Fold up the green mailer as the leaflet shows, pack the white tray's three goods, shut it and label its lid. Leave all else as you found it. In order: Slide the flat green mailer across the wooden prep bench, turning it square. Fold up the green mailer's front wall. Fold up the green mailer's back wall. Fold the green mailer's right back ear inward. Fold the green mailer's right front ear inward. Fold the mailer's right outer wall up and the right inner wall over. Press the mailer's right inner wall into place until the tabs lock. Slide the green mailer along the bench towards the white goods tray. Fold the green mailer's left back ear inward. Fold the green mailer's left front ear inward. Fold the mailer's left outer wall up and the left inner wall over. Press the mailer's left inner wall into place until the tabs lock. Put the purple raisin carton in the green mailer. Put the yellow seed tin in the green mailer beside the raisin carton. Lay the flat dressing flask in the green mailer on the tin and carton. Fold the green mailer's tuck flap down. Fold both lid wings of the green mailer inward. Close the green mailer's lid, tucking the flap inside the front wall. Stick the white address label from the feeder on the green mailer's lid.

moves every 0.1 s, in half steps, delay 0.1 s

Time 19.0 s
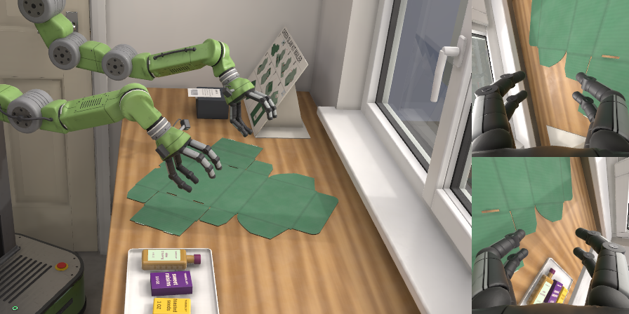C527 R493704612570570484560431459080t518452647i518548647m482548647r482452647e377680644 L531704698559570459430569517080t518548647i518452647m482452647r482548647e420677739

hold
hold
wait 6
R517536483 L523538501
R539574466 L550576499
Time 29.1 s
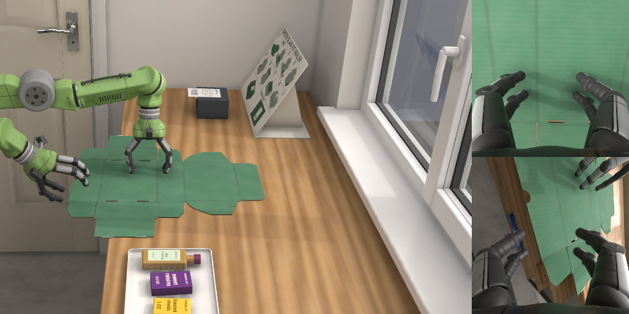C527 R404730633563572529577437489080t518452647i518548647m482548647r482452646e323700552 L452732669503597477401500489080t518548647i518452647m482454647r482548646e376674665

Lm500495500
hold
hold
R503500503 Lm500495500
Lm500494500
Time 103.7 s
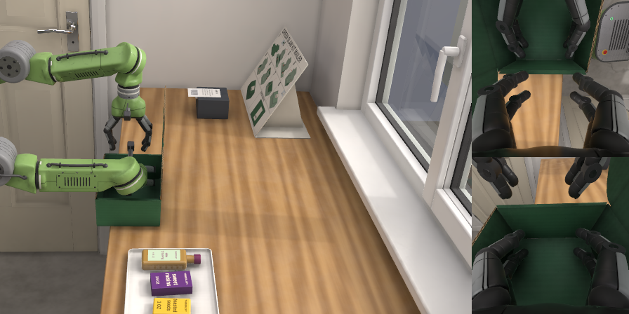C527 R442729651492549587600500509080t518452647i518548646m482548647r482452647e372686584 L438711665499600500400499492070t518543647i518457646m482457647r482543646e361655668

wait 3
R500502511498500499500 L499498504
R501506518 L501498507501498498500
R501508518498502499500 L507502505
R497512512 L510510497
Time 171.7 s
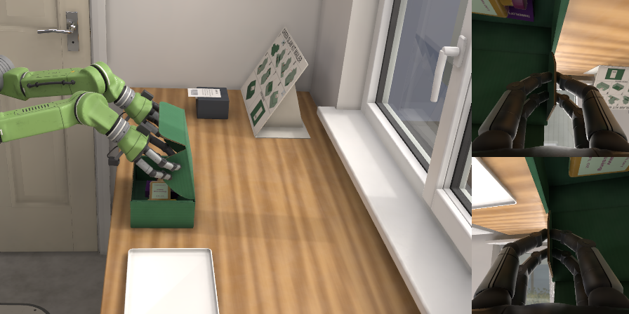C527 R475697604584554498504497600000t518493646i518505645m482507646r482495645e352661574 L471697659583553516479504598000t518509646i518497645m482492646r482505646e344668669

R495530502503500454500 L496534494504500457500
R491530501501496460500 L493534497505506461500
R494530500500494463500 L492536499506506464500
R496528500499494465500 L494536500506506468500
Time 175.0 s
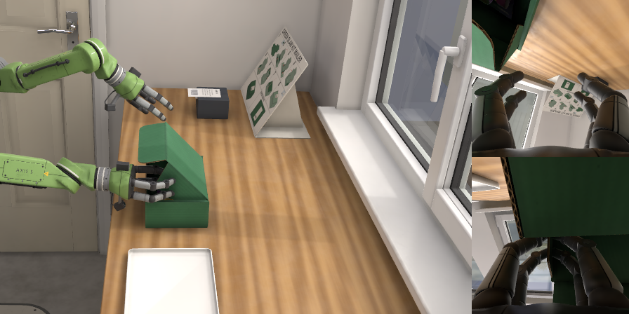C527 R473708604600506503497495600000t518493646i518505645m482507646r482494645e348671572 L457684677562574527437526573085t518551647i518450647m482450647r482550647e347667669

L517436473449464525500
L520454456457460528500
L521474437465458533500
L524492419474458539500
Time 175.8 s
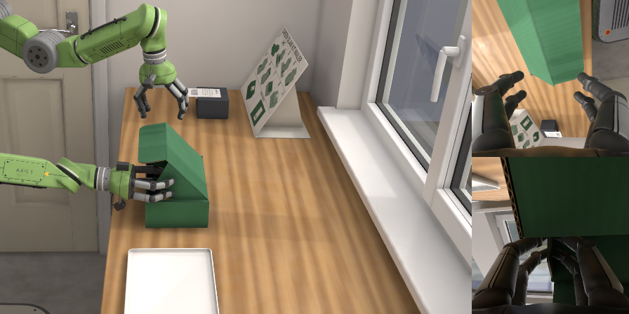C527 R473708604600506503497495600000t518493646i518505645m482507646r482494645e348671572 L464678648510599509401508515085t518551647i518450647m482450647r482550647e385645660

L516520416486464535500
L509530441490474526500e558458478
Re500504500 L501540466491484518500e537490489
L495550485494494510500
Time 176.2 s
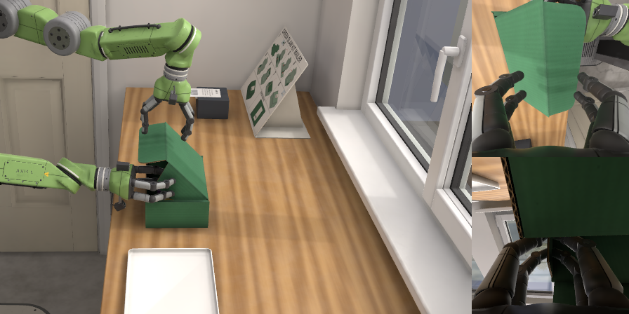C527 R473708604600506503497495600000t518493646i518505645m482507646r482494645e348671572 L467684632484599500402484492085t518551647i518450647m482450647r482550647e402629653

L493546497499498504500
L493528501500500500500
hold
hold
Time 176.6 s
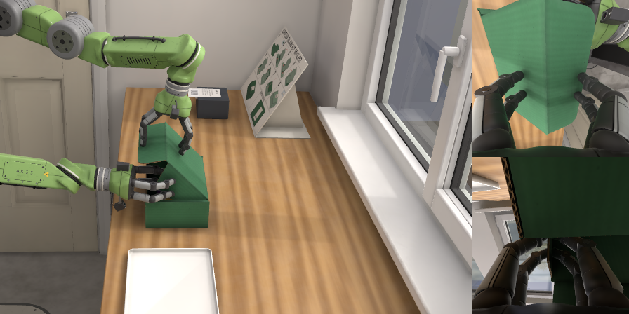C527 R473708604600506503497495600000t518493646i518505645m482507646r482494645e347672572 L466691631480598498402480491085t518551647i518450647m482450647r482550647e404631652

hold
Rt500524486i500473485
hold
L499500502
L499500504
hold
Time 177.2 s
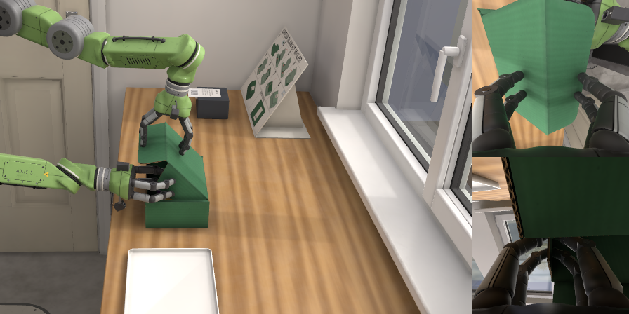C527 R473708604600506503497495600000t519493646i518506646m482507646r482494645e347672572 L466692631480598498402480491085t518551647i518450647m482450647r482551647e404631653

L497498501
hold
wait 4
R490498503501498498500t500516492i500482491m500479488r500520490 L494498504500498500500
R483498504501494498500t500504498i500495498m500495498r500505498 L491498507500496500500
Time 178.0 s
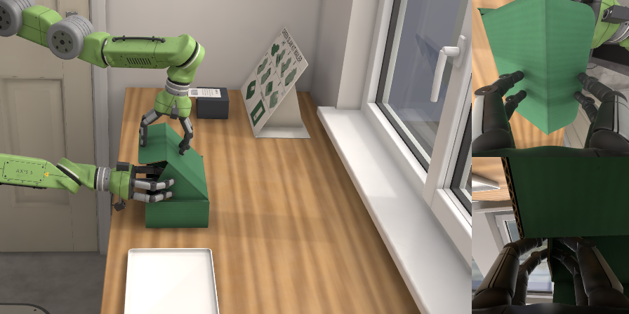C527 R473708604600506504497495600000t519493646i518506646m482507646r482494645e347672572 L466691631480598498402480491085t518551647i518450647m482450647r482551647e404631653

R485498505t500499500i500501500m500501500r500499500
R488498502t500499500i500501500m500501500r500499500 L495498502498498499500
R491498501t500499500i500502500m500501500r500498500
R487498501t500499499i500502499m500502499r500498499
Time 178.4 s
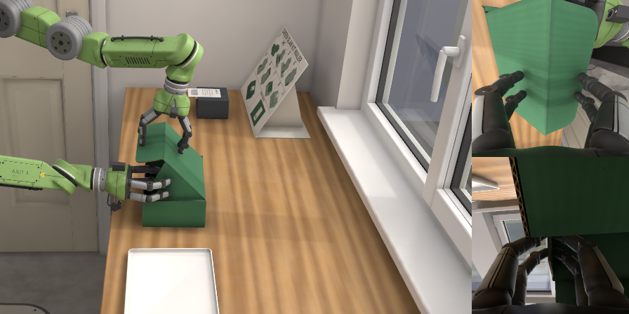C527 R471708605600505506494495600002t519490647i518508646m482509647r482492646e345671570 L465691632481598497403480489085t518551647i518450647m482450647r482551647e402632654

R471496501t500494499i500508500m500507499r500493499
R454496497499498502500t500488499i500512501m500511500r500489500
R441496485488494513500t500487500i500511501r500489501
R436492477475490524500t500493500r500493501
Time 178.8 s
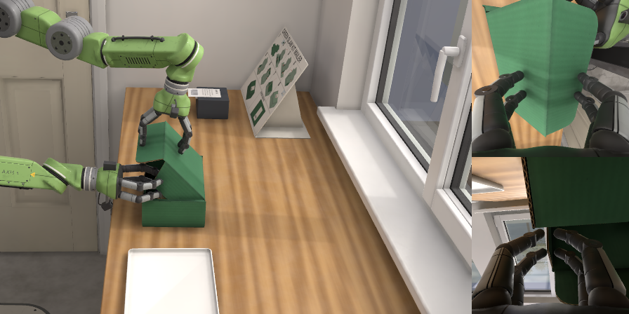C527 R464708604599508507493496600018t519481646i518516646m482517646r482484646e340671568 L465692632480598497403480489085t518551647i518450647m482450647r482551647e402632654

R454490460473496526500t500500501
R494492429477514525500i500502500
R526496407483528526500
R539496403491534527500e530472527 Le502502501
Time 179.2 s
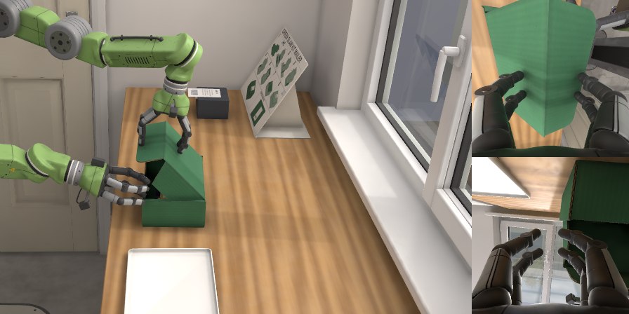C527 R458706591596528501496512599026t519479647i518521646m482520647r482480646e329666564 L465691632481598497403480489085t518551647i518450647m482450647r482551647e403632654

R542492407503534529500 L501504503501500498500
R545484415519530529500 L502510501501500492500
R546480422533528530500 L500520500501500487500
R547474426544526530500 L502520501501500481500t500499500
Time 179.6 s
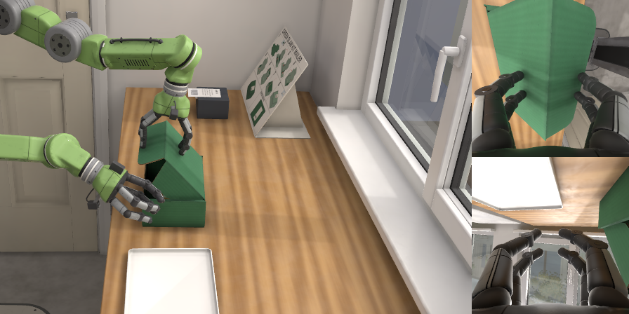C527 R469704569584551483519502598026t519479647i518521646m482521647r482480646e340659571 L466694632485599498402485489085t518551647i518450647m482450647r482551647e401635654

R539476445540520525500 L499526502502500479500
R520486476521510513500 L497534501502500484500
L499538502503500488500
L504536501502500490500r500499500
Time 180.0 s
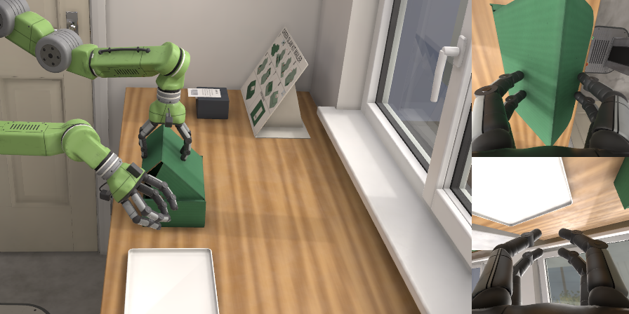C527 R474702562576563486528487595026t519479647i518521646m482521647r482480646e349656572 L467700632497600499401497489086t518551646i518450647m482449647r482551647e395642654

L507534503
L511534504500500500500
L512530503499500504500m500501500
L507528503500500506500t500496500i500501500r500497500
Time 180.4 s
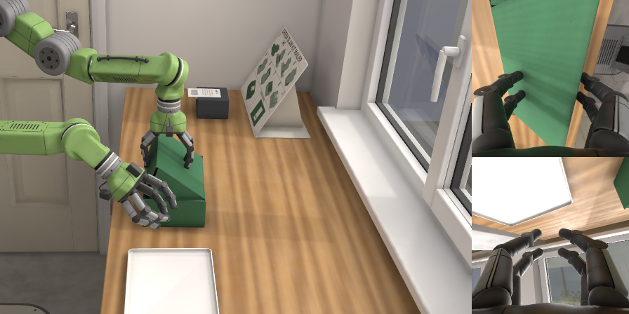C527 R474702562576563486528487595026t519479647i518521646m482521647r482480646e349656572 L469706632499600500401499489089t518553646i518448646m482448646r482552647e396642654

L501526503499500508500m500502500
L495524502499500508500r500496499
L490522503499500508500t500495501i500503501m500504501r500496500
L490522503m500505502r500496500
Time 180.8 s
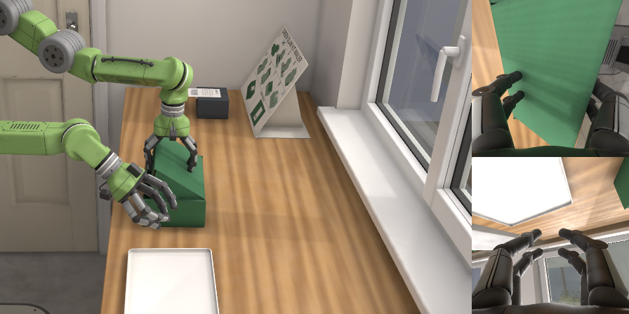C527 R474702562577563486528487595026t519479647i518521646m482521647r482480646e349656572 L470708632498600500401498489089t518552646i518447646m482447645r482552646e398641654

Lt500495500i500504501r500496500
L492518503498498510500t501494500i500505501m500506502
Lt500496500i500507501m500508501r500494500
Lt500494500i500512501m500513501r500489501
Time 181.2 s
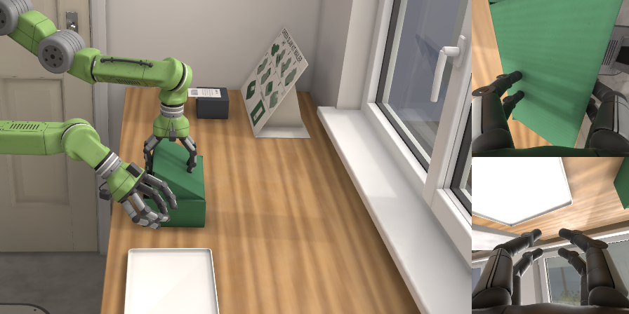C527 R474702562577563486528487595026t519479647i518521646m482521647r482480646e349656572 L470708632498600499401498489088t519551647i518448646m482447646r482551646e398641654

Lt500493500i500513501m500514501r500488501
Li500512501m500513501r500490500
Lt500497500i500509501m500510501r500495500
Lt500499500i500506501m500507501r500499500
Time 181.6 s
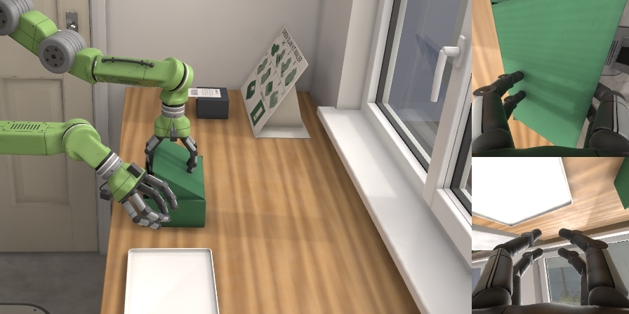C527 R474702562576563486528487595026t519479647i518521646m482521647r482480646e349656572 L471708632498600499401498488082t518547647i518450646m482449646r482546647e398641654

Lt500501500i500505501m500506501
Lt500501500i500504501m500505501r500501500
Li500504501m500505501
Lt500500499i500503501m500505501
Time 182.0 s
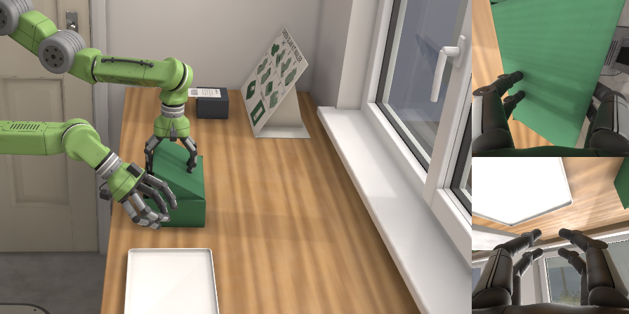C527 R474702562576563486528487595026t519479647i518521646m482521647r482480646e349656572 L471708632498600499401498488086t518550647i518449646m482448646r482549647e398641654

L490516503m500504501r500499500
Lt500499500i500503501
hold
Lm500504501
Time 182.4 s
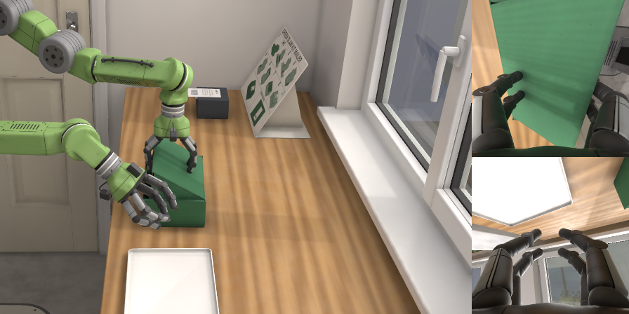C527 R474702562576563486528487595026t519479647i518521646m482521647r482480646e349656572 L470708632498600499401498488088t518552646i518448646m482447646r482551647e398641654

hold
Lt500497500i500504501m500505501r500496500
Lt500496500i500505501m500507501r500494500
Lt500495500i500506501m500508501r500493500
Li500507501
hold
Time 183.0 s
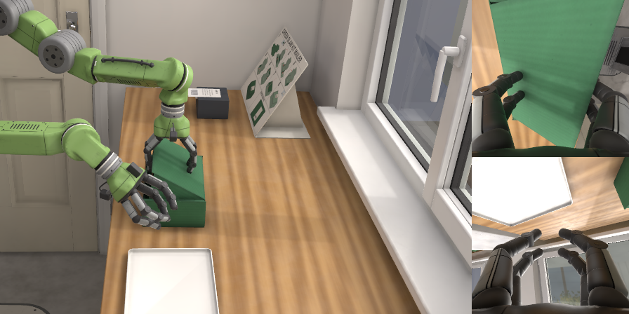C527 R474702562576563486528487595026t519479647i518521646m482521647r482480646e349656572 L470708632498600499401498488087t518551647i518449646m482448646r482550647e398641654

Lr500495500
Lt500498500i500505501m500507501r500497500
Lt500499500i500503501m500504501r500498500
L487518506499502513500i500501500m500501500r500499500
L483520506499504514500t500501500i500499500m500499500r500501500
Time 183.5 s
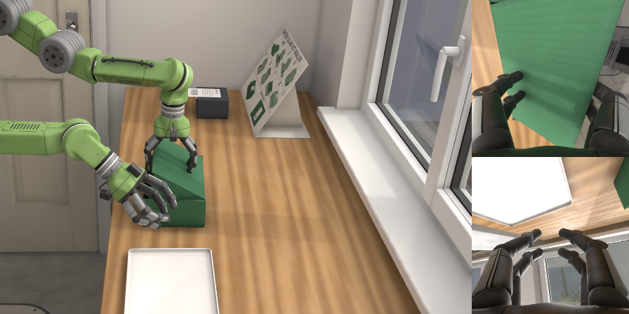C527 R474702562576563486528487595026t519479647i518521646m482521647r482480646e349656572 L470708632498600499401498489086t518551647i518448646m482448645r482549647e398641654

L481522505498504516500t500501500i500499500m500499500r500501500
L479522504498500516500t500502500i500500501m500499501r500501500
L479522504500500517500t500501500i500500501m500500501r500501500
L477524504500500515500t500505500i500498501m500497501r500505500
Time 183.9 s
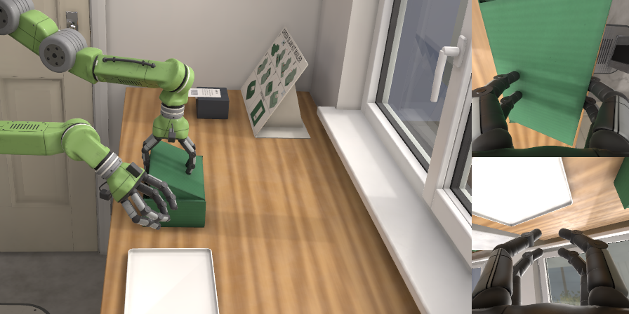C527 R474702562576563486528487595026t519479647i518521646m482521647r482480646e349656572 L468709632493600498401493490097t518555646i518442645m482442644r482554647e399640654

L477524504499500514500t500509500i500493502m500493502r500511500
L480520503499500514500t500511500i500494502m500494502r500511500
L480512503t500506500m500497502r500506500
L480512503499498508500t500501500i500498501m500498502
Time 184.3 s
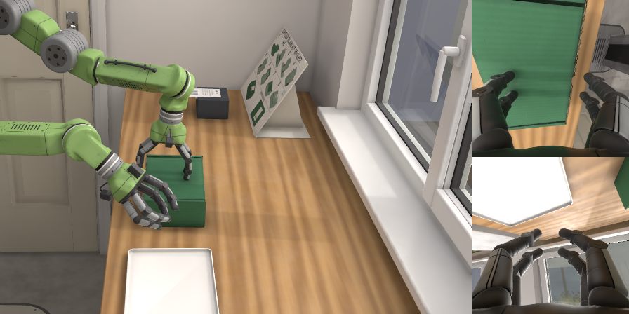C527 R474702562576563486528487595026t519479647i518521646m482521647r482480646e349656572 L465712632487599498401487491114t518565646i518434646m482434646r482565647e399641654

L480516503i500501501m500501502r500499500
L481518503i500504502m500504502
Li500506502m500508502
L488516504500500511500i500508502m500510503
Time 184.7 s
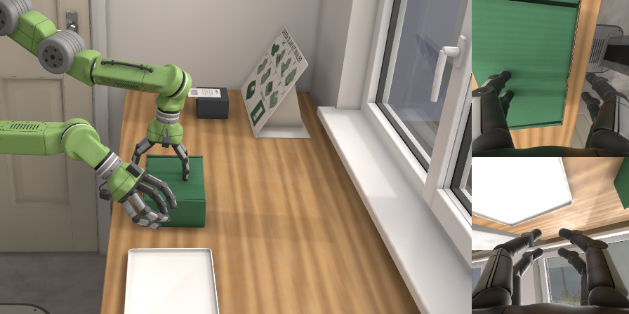C527 R474702562577563486528487595026t519479647i518521646m482521647r482480646e349656572 L463712632488599498401488490119t518564646i518429646m482427645r482564647e397642654

Li500509502m500512503
Li500510502m500513503
Li500511502m500514503
Li500512503m500516503
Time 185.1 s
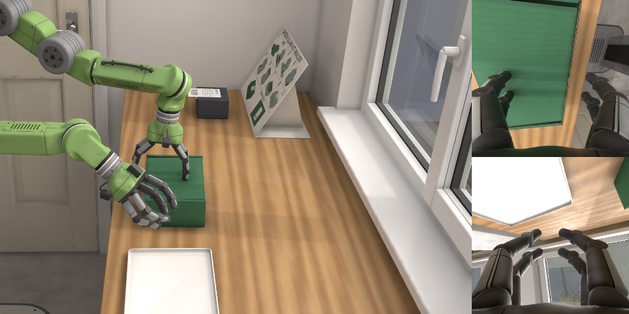C527 R474702562576563486528487595026t519479647i518521646m482521647r482480646e349656572 L464712632488599498401488490118t518564646i518430646m482429645r482564647e397642654

Li500513503m500517503
Lm500517503
Li500513503m500516503
hold
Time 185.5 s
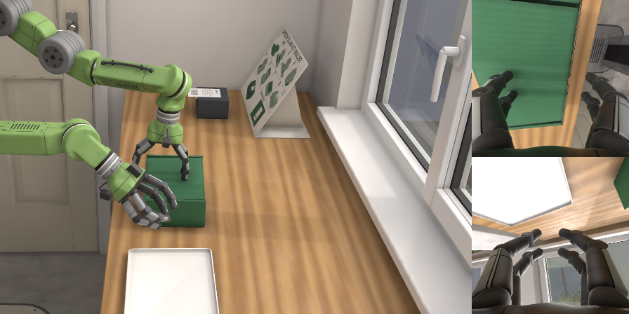C527 R474702562576563486528487595026t519479647i518521646m482521647r482480646e349656572 L464712632488599498401488490115t518564647i518434646m482436646r482564647e397642654

Li500513503m500514503
R501496503503504503500t500503500i500497500m500498500r500502500 L483512504t500498500i500509501m500511501r500497500
R512484509516518513500t500504499i500495499m500495499r500504499 L481490503t500493500i500511501m500512501r500492500
R525474514532534522500t500510497i500487496m500487496r500513496 L485472516500500506500t500489500i500512500m500512500r500489500
R529468518539542526500t500502499i500498499m500498499r500502499 L500466560498500488500t500490500i500511500m500511500r500489500
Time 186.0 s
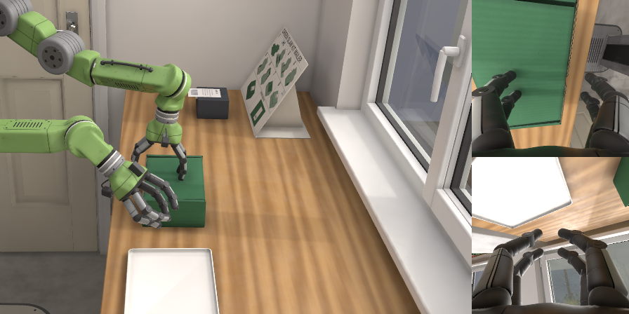C527 R475701563573567485534484593022t519481647i518519646m482519646r482481646e352655572 L462712632486599499401486490106t518562647i518440647m482444647r482561647e396642654

R529468520539542526500t500498501i500502501m500502501r500498501 L503476605498502473500t500493500i500511500m500511500r500489500
R527466519537542526500 L501484626500502468500t500495500i500511500m500512500r500489500e430560556
R527466517538542528500 L503484628502502464500t500494500i500511500m500511500r500489500
R526468515538542528500 L505484627502504464500t500493500i500511500m500512500r500488500
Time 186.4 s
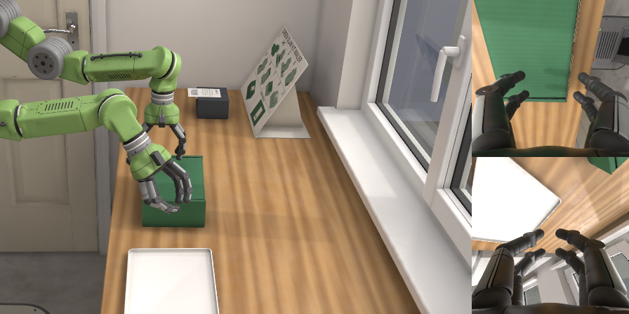C527 R481695566554583486565469570018t519482647i518517646m482517646r482483646e370649572 L463706650503600498400503492082t518551647i518453647m482457647r482548647e385651663

R529468514539542526500e588432494 L508484626502504462500t500492500i500512500m500512500r500488500
R529470514539542526500 L506488625502502462500t500491500i500512500m500511500r500488500
R529470514539540526500 L502486624502500462500t500491500i500511500m500506500r500488500
R527472513539540526500 L500486623501500460500t500488500i500506500m500504500r500495500
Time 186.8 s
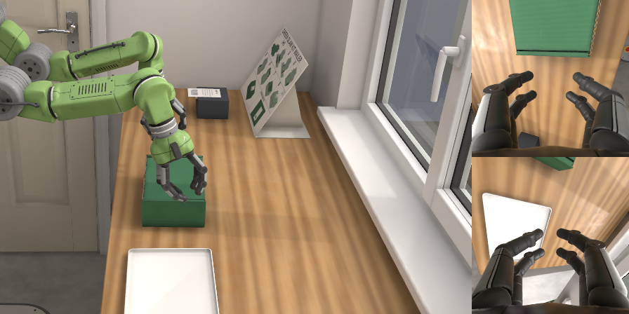C527 R488688571531595501590470531020t519482647i518518646m482518647r482482646e394632571 L466703681533594497406533494056t518540647i518468647m482471647r482533647e368660674

R523472512536538523500 L498484624503500456500t500488500i500504500r500495500
R511482504521522513500 L496486623505498455500t500497500i500506499m500506499r500494499
R502494501507506505500 L492484622506496453500t500491498i500517495m500517495r500482495e452524511
L488484622507496451500t500499500i500501500m500501500r500498500e460522510
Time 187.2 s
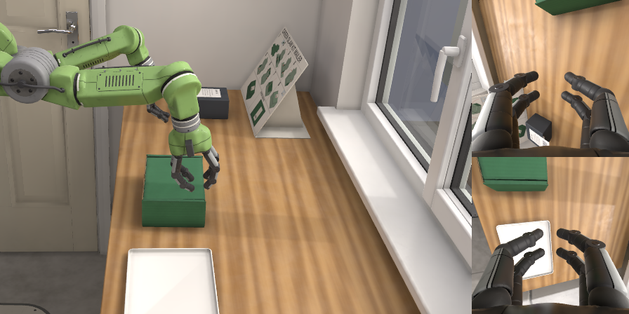C527 R492684573519597515598480506020t519482647i518518646m482518647r482482646e402625568 L467699704558582499418558495040t518529647i518474647m482474647r482527647e359663678

Re504500500 L486482621506494448500t500491498i500507498m500507498r500492498e468518511
L485482623506494447500t500500501i500491502m500490502r500509502
L485484623507492445500m500493501
L485484623507492445500
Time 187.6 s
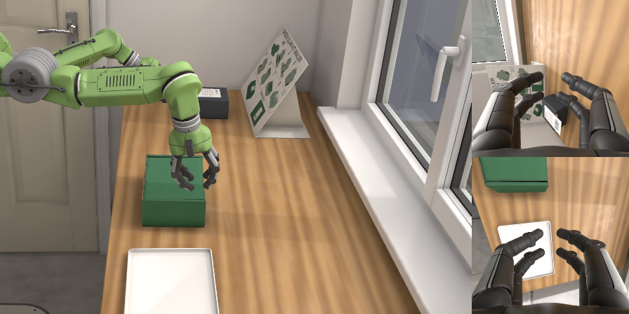C527 R492684573519597515598480506020t519482647i518518646m482518647r482482646e403625568 L465695731583555503445583495027t518523645i518481645m482482645r482518645e353667681

L485486613507492451500
L488490568504492469500
L493496523
R496498499
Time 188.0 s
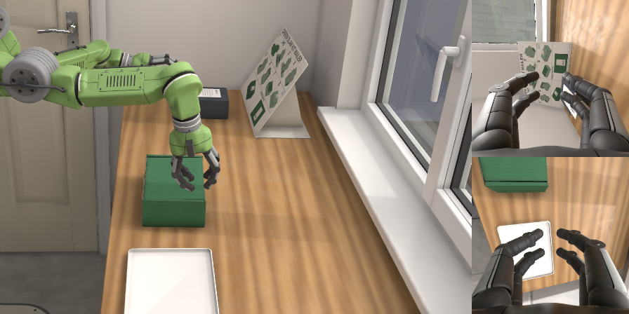C527 R492684573519597515598480506020t519482647i518518646m482518647r482482646e403625568 L463692753596525509476597497036t518526647i518474646m482474646r482526646e354668688

hold
hold
hold
R498500499 L499498497
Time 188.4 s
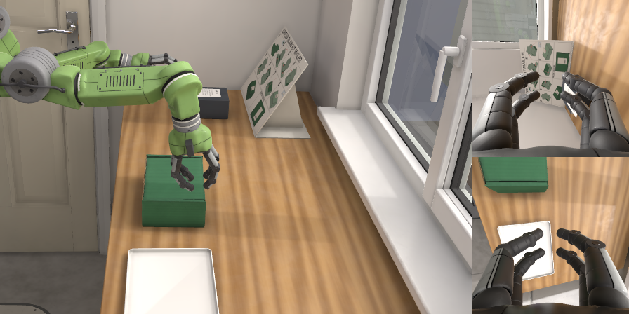C527 R492684573519597515598480506020t519482647i518518646m482518647r482482646e403625568 L462692753596524510476597497036t518526647i518474646m482474646r482526646e354668687

L500498496
hold
hold
hold
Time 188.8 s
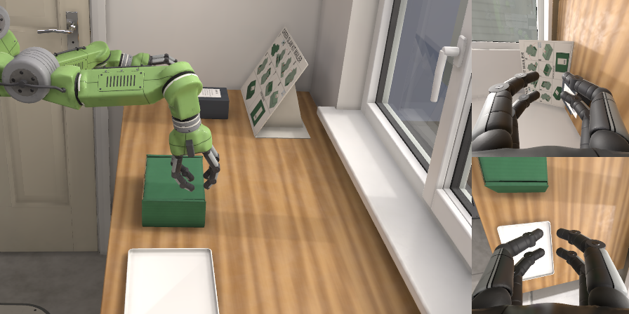C527 R492684573519597515598480506020t519482647i518518646m482518647r482482646e403625568 L463692753596524510476597497036t518526647i518474646m482474646r482526646e354668687

B500505500
B499515500
B499529500
R496496509 B499540500
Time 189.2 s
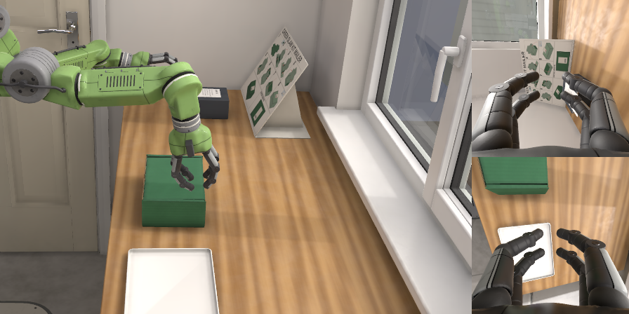C527 R492685575519597516598480506020t519482647i518518646m482518647r482482646e403625571 L462691755596524510476597498036t518526647i518474646m482474646r482526646e353668690

B498547500
B498549500
B498545500
B499535499
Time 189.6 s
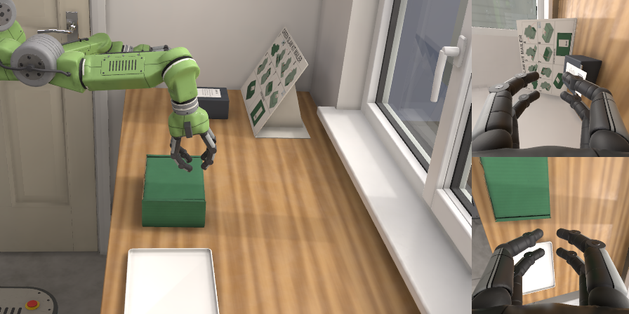C527 R489684598519597515598480506020t519482647i518518646m482518647r482482646e400625590 L460692778596524510476597496036t518526647i518474646m482474646r482526646e351668709

B499521499
hold
hold
hold
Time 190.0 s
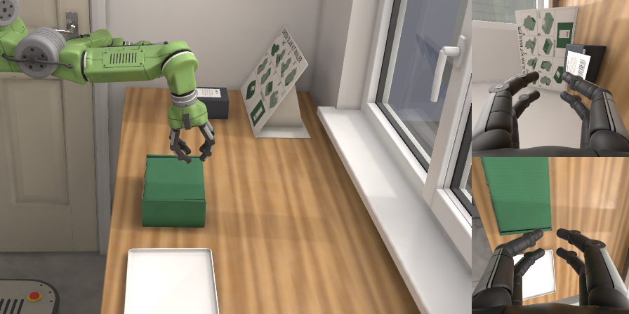C527 R488684605519597515598480506020t519482647i518518646m482518647r482482646e399625600 L459692785597524509476597497036t518526647i518474646m482474646r482526646e350668719

hold
hold
hold
hold
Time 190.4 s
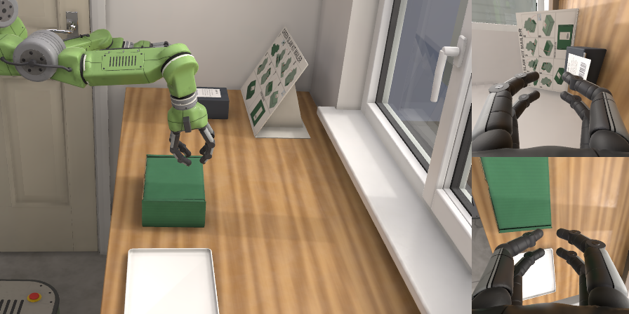C527 R488684604519597515598480506020t519482647i518518646m482518647r482482646e399625600 L459692784596524510476597497036t518526647i518474646m482474646r482526646e350668719

hold
hold
hold
R497506497e502506501 L499504497e502506501
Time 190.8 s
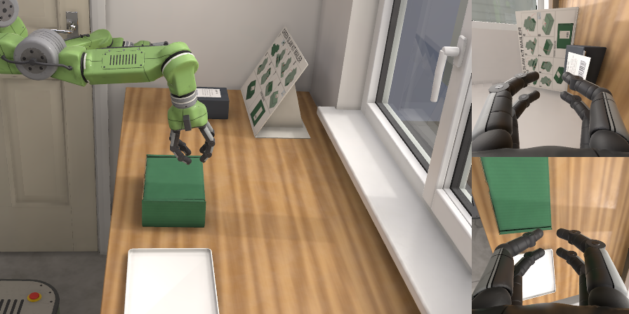C527 R488684604519597515598480506020t519482647i518518646m482518647r482482646e399625600 L459691784596524510476597497036t518526647i518474646m482474646r482526646e350668719

R497520501e502520501 L497520501e502520501
R497536501e504536501 L497536501e502534501
R497544501e504542500 L497546501e502540501
R498544499e502542501 L498546499e502542501
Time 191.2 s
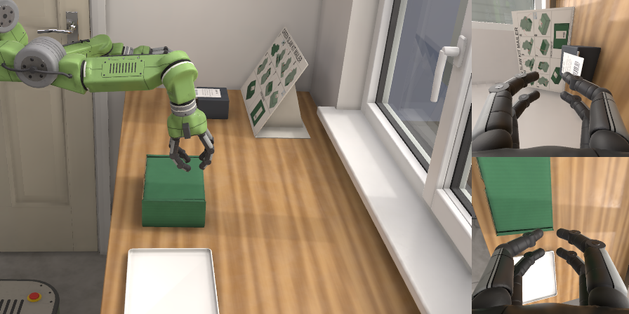C527 R488690604519597515598480506020t519482647i518518646m482518647r482482646e399629600 L459697784596524510476597497036t518526647i518474646m482474646r482526646e350672719

R499538497e502540501 L499538497e502542501
R499522497e503530499 L499522497e500534500
hold
hold
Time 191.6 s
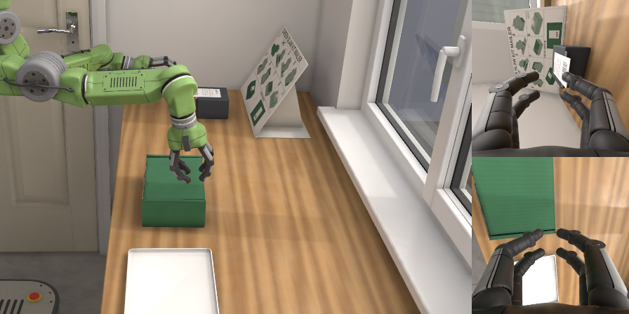C527 R488697604519597515598480506020t519482647i518518646m482518647r482482646e399638600 L459705784596524510476597497036t518526647i518474646m482474646r482526646e350681719

hold
hold
L498498499
hold
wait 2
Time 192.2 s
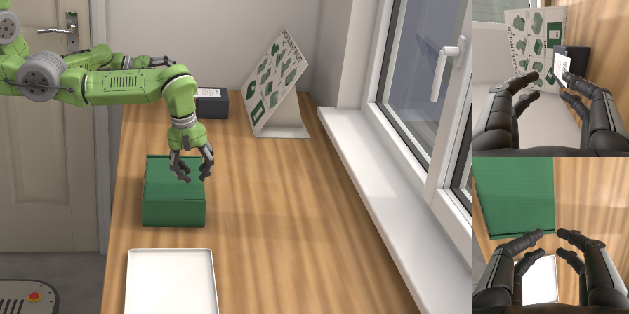C527 R488697604519597515598480506020t519482647i518518646m482518647r482482646e399638600 L459704784596524510476597497036t518526647i518474646m482474646r482526646e350681719

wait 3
L498498499
hold
hold
L506520502501502498500t500495500i500504500m500505500r500496500
L516544504502502494500
L525552503503500493500t500495500i500504500r500496500
